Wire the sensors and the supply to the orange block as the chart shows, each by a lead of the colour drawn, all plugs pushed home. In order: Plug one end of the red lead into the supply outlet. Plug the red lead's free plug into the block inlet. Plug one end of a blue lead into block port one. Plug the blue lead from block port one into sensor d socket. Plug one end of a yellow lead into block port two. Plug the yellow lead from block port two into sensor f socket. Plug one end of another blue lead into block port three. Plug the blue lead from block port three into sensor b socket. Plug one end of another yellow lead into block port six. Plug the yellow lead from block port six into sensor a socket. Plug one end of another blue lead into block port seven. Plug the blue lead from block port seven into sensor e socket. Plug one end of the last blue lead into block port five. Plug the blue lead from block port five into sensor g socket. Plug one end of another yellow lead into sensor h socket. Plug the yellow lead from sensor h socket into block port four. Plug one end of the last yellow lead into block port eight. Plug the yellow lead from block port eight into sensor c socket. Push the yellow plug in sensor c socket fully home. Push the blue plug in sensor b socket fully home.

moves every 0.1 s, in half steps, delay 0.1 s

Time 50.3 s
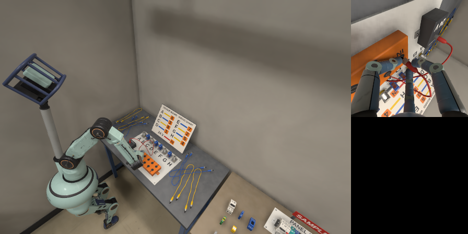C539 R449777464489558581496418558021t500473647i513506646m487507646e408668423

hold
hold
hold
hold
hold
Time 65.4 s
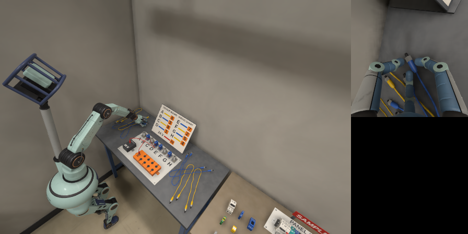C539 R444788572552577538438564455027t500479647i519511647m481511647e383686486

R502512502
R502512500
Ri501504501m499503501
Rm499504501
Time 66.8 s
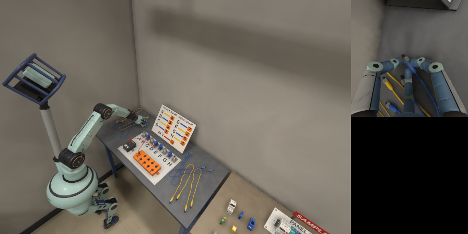C539 R445790573552576538438564455018t500476647i513503646m488504646e384688487

hold
hold
R500494500
R500480500
R500462500
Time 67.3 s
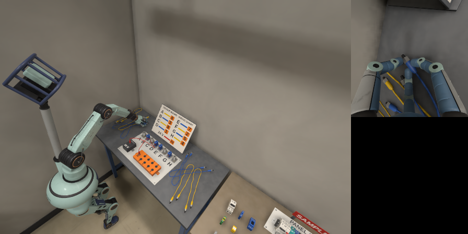C539 R445790573552577538438564455018t500476647i513504646m487506646e384688487

R500446500502504500500
R496430499509520504500
R491418496519534510500
R479406492524540515500
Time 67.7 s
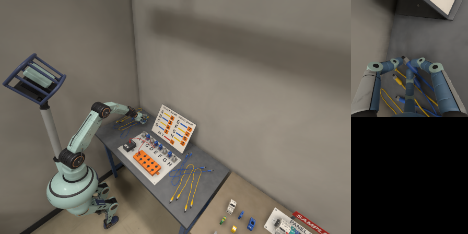C539 R445778573553576537435565461019t500476647i513504646m488508646e381682484

R468396486523538519500
R461394482521530520500
R457392482519522520500
R455392479517518519500
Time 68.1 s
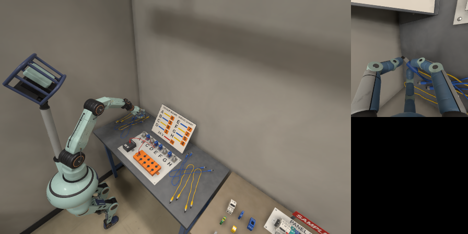C539 R438756570553577536420559492019t500476647i513504646m488508646e375670475

R453390479517514519500
R451390479517512517500
R449390478517510517500
R449390478517506519500
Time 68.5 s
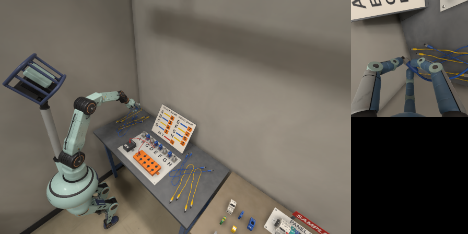C539 R426729565546578542412546511019t500476647i513504646m488509646e367656458

R449388478517504519500
R451390477517502517500
R449390476517500517500
R447388476517500517500
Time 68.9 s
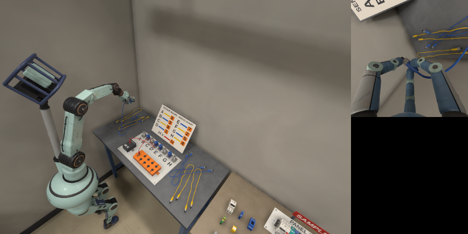C539 R415705560537578551407532519019t500476647i513504646m488509646e361649444

R449388476517498517500
R449388478517496517500
R447390478517494515500
R447390476519492516500
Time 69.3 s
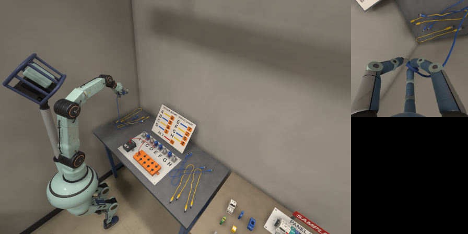C539 R403680555527574561404517521019t500476647i513504646m488509646e357646434

R450388474519492516500
R452388475519490516500
R449388476522488514500
R451388479524488515500
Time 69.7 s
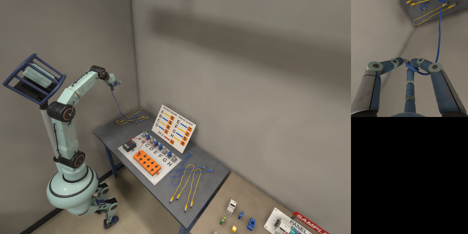C539 R393658550516568572402505517019t500476647i512503646m488510646e355645428

R453388477526486515500
R457390478526482513500
R461392479528480511500
R467392482532476512500
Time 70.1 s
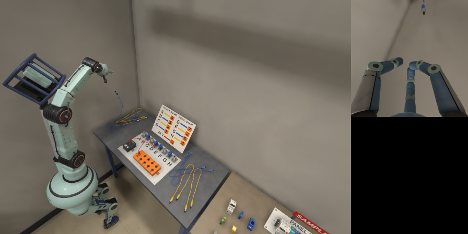C539 R381630544499552585400491504012t500476647i506504643m493508644e354644422

R472394485537472511500
R482404488539470509500
R490414490539468507500
R495426493536470505500
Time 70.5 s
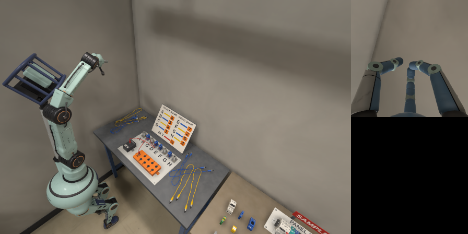C539 R375607541477527593403486480012t500476647i506504643m493508644e354644425

R499442496530474502500
R500468500518484501500
hold
hold
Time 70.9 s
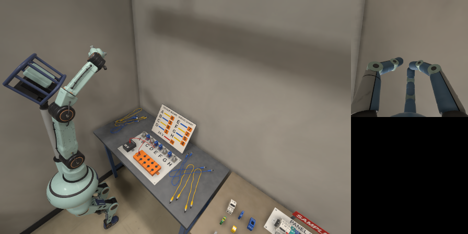C539 R374597540463511592407490464012t500476647i506504643m493508644e356645428

R502502500502500500500
hold
hold
hold
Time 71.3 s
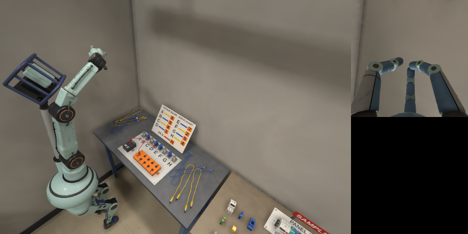C539 R374597540462510592408490463012t500476647i506504643m493508644e356645428

hold
Rt500494500i521511503m480508502
Rt500482500i531517503m470514502
Rt500483500m472513502
hold
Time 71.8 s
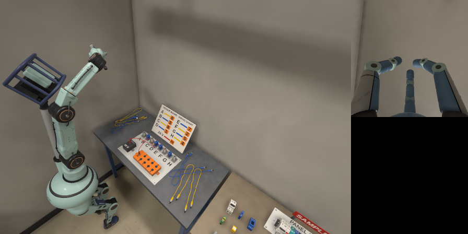C539 R374597540462510592408490463037t500469647i521512646m479513646e356645428

hold
hold
Ri501501500
hold
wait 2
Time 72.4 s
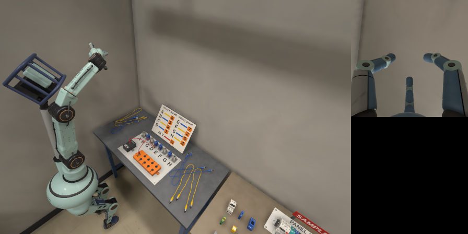C539 R374597540462510592407490463069t500457647i537521646m463521647e356645428

B500500505
B500500518
B500500532
B500500538
B500500530
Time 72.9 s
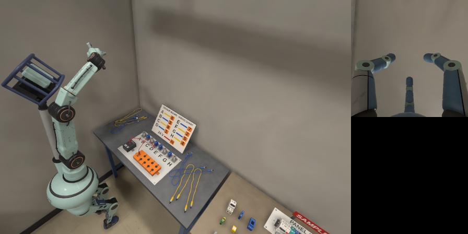C539 R366597541456510589410490457069t500457647i537521646m463521647e356645429

B500500513
hold
hold
hold
